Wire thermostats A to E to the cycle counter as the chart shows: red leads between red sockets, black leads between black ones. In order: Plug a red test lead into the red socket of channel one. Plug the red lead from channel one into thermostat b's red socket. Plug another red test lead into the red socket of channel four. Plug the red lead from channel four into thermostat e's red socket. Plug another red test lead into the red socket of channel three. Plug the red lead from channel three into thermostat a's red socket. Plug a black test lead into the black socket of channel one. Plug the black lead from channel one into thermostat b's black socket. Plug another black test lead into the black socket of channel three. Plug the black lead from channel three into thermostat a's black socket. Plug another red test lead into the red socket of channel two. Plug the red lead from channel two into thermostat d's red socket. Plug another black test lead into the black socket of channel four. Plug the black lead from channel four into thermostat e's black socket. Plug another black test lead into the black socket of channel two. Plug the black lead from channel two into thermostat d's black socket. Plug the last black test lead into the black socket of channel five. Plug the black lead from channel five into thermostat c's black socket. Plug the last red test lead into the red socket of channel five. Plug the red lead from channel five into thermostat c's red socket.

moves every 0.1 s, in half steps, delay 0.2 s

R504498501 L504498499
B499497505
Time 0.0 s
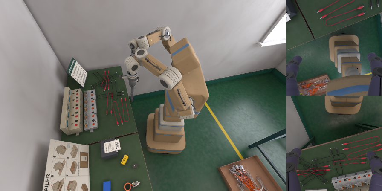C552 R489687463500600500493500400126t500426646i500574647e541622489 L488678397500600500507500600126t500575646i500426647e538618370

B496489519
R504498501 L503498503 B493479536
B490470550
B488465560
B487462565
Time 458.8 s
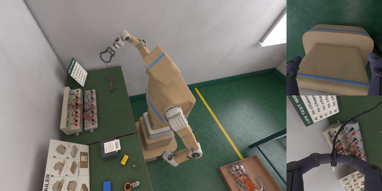C552 R412693501429557459569568475005t500489629i500510630e501682546 L560846332506596526406515468126t500575646i500426647e596739316

R498398537502496539500
R499398534502498539500
R501398528505498537500
R501396522505500537500
R501394517505500537500
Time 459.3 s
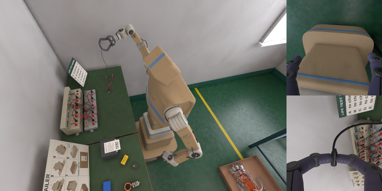C552 R411665512415530456542588479005t500489629i500510630e504684546 L560846332506596526406515468126t500575646i500426647e596739316

R504394508506500538500
R508400494509500537500
R511414478509498530500
R513430468509496524500
R511456466508498515500
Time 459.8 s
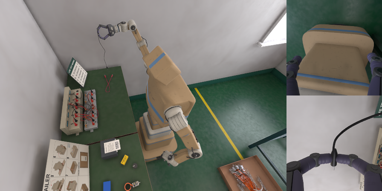C552 R411637516410503456510598485005t500489629i500510630e503680546 L560845332506596526406515468126t500575646i500426647e596739316

R509476472506498508500
R506488483
R503494492499498502500
R503498499
hold
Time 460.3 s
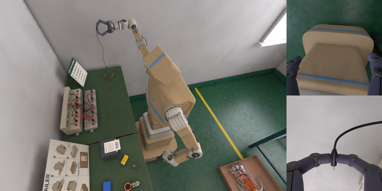C552 R413627509411494454498600491005t500489629i500510630e501677545 L560846332506596526406515468126t500575646i500426647e596739316

hold
hold
hold
hold
hold
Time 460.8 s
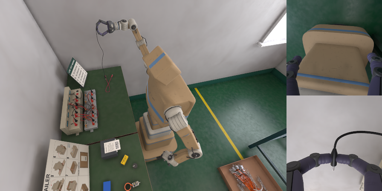C552 R413627509412494454498600490005t500489629i500510630e501678546 L560845332506596526406515468126t500575646i500426647e596739316

hold
hold
hold
hold
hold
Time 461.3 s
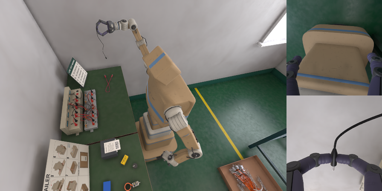C552 R413627509412494454498600490005t500489629i500510630e501678546 L560845332506596526406515468126t500575646i500426647e596739316

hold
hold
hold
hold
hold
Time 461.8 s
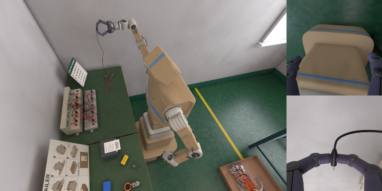C552 R413627509412494454498600490005t500489629i500510630e501678546 L560846332506596526406515468126t500575646i500426647e596739316

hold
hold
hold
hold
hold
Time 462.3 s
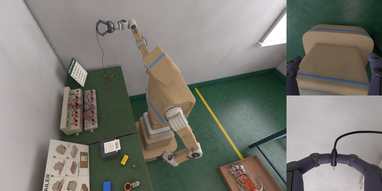C552 R413627509412494454498600490005t500489629i500510630e501678546 L560846332506596526406515468126t500575646i500426647e596739316

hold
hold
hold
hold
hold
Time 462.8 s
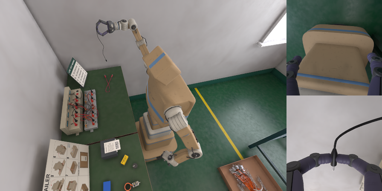C552 R413627509412494454498600490005t500489629i500510630e501678546 L560846332506596526406515468126t500575646i500426647e596739316

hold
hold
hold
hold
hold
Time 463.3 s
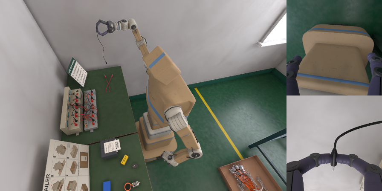C552 R413627509412494454498600490005t500489629i500510630e501678546 L560846332506596526406515468126t500575646i500426647e596739316

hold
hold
R509492473504498501500
R517488449506496502500
R525490424508494503500
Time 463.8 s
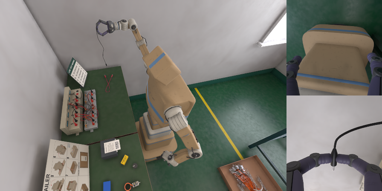C552 R413627509412494454498600490005t500489629i500510630e501678546 L560846332506596526406515468126t500575646i500426647e596739316

R529496404510490501500
R532504397511488499500
R533512395510488495500
R531518399510488495500
R529524400511486493500
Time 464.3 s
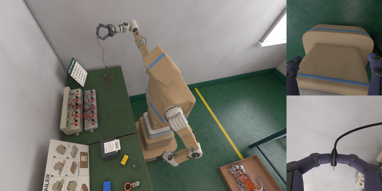C552 R419626488415497448497600498005t500489629i500510630e499674545 L560846332506596526406515468126t500575646i500426647e596739316

R528530402511486493500
R530534403511486493500
R529538406511486493500
R528542408511484491500e480466483
R527546412511484491500
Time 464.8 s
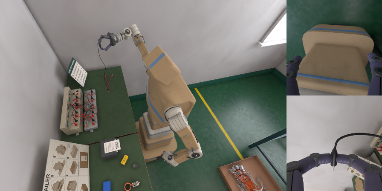C552 R427635461421507438503600507005t500489629i500510630e493666541 L560846332506596526406515468126t500575646i500426647e596739316

R528550415513484494500
R524562420515484494500
R520570427518484496500
R512580439522484497500
R501590452525484500500
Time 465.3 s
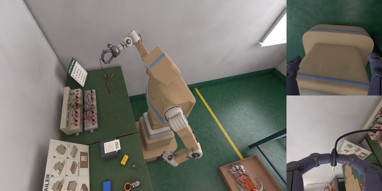C552 R433649437431520430508598519005t500489629i500510630e486657535 L560846332506596526406515468126t500575646i500426647e596739316

R483590475528488505500
R466592493530492512500
R449584508532496519500e481524494
R435572518531500521500
R427560524529502522500
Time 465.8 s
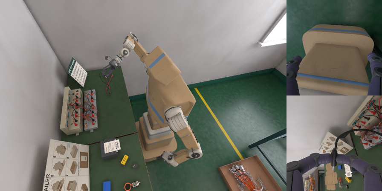C552 R431674427439535429502590543005t500489629i500510630e477659529 L560846332506596526406515468126t500575646i500426647e596739316

R420554526527504526500
R417548527527504528500
R415544529527506528500
R412540530527506528500
R412538530526506530500
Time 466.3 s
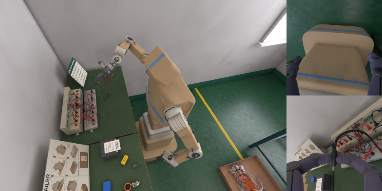C552 R410691433430539440485574566005t500489629i500510630e472667528 L560846332506596526406515468126t500575646i500426647e596739316

R412538530524508529500e485528489
R410538529524508529500e480524483
R410536529523508531500
R410536529525508532500
R412538530524510529500
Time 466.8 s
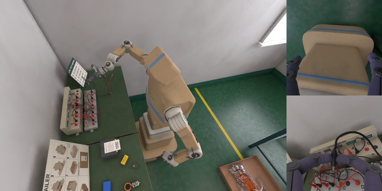C552 R385703441418533454474550582005t500489629i500510630e468674525 L560846332506596526406515468126t500575646i500426647e596738316

R413540528524510529500
R415548527523510531500
R420554524522508528500
R430566521521508526500e466548430
R442574517519508525500e468554418
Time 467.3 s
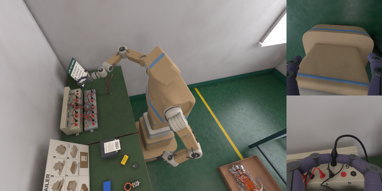C552 R360716449408519467471522593005t500489629i500510630e460684515 L560846332506596526406515468126t500575646i500426647e596738316

R461570508515504520500
R478566503510502514500
R493552502506502508500
R500536500
R503518499
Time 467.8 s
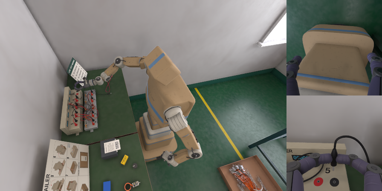C552 R346736454404507474474501596005t500489629i500510630e454699497 L560846332506596526406515468126t500575646i500426647e596738316

hold
hold
R502496501499500502500
hold
hold
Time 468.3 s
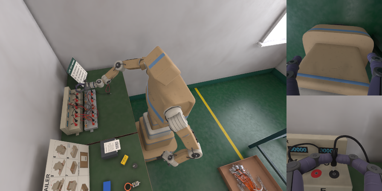C552 R346741453404506474474500597005t500489629i500510630e454704493 L560846332506596526406515468126t500575646i500426647e596738316

hold
hold
hold
hold
hold
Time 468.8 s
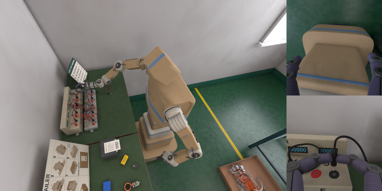C552 R346741453404505474474500597005t500489629i500510630e454704493 L560846332506596526406515468126t500575646i500426647e596738316

hold
hold
hold
R505500504499500502500
R506504506497500503500
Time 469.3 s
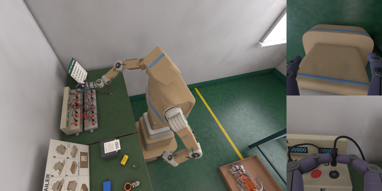C552 R346741453404505474474500597005t500489629i500510630e454704493 L560846332506596526406515468126t500575646i500426647e596738316

R505506504
R500504500
R498504499
R500504500
R502504501
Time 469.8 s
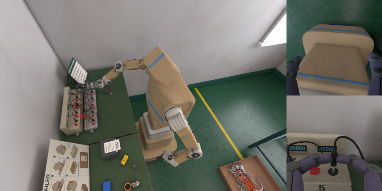C552 R346743454404504474474501597005t500489629i500510630e455707492 L560846332506596526406515468126t500575646i500426647e596738316

R504502501
hold
hold
hold
R504506501
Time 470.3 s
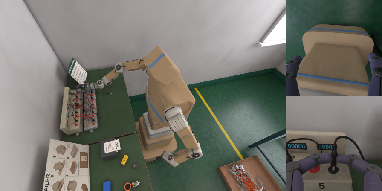C552 R346744454403504474474501597005t500489629i500510630e455708491 L560846332506596526406515468126t500575646i500426647e596738316

R504514501
R504516499
R502514501
R502516501
R502518501
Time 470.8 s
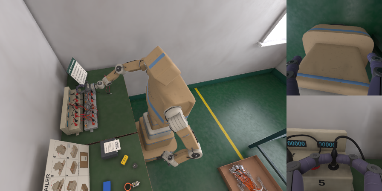C552 R346746454403503474474501597005t500489629i500510630e455710489 L560846332506596526406515468126t500575646i500426647e596738316

R502514501
R504518501
hold
hold
R502502501
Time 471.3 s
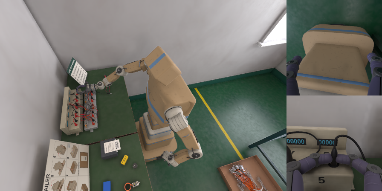C552 R346748454403503474474501597004t500489629i500510630e456713486 L560846332506596526406515468126t500575646i500426647e596739316

R502494501
R502492501
hold
hold
Rt500511494i500482489
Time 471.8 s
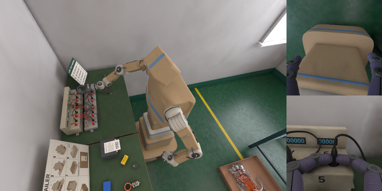C552 R346748454404504474474501597004t500489629i500510630e456711488 L560846332506596526406515468126t500575646i500426647e596739316

Rt500504498i500493497
Rt500499500i500501500
Rt500497500i500503500
Rt500495500i500505500
Rt500492501i500508500
hold
Rt500497500i500504500
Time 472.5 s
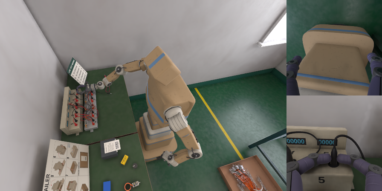C552 R346747454403504474474501597011t500486629i500513630e456711488 L560846332506596526406515468126t500575646i500426647e596738316

hold
Rt500501500
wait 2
R505496504500500500500
R520498517498500493500
R539500534496500486500
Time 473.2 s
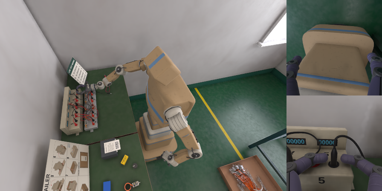C552 R346747454404504474474501597022t500481630i500519630e456711488 L560846332506596526406515468126t500575646i500426647e596738316

R558500553492502480500
R573502566486502479500
R580500569482502479500
R580500569480502479500
R579500568482504479500
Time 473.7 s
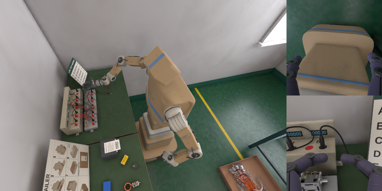C552 R360749466405517475477512597022t500481630i500519630e459701508 L560846332506596526406515468126t500575646i500426647e596738316

R580500571482504479500
R577498567482504479500
R579498568482506477500
R578498570485506476500
R578496570487506475500
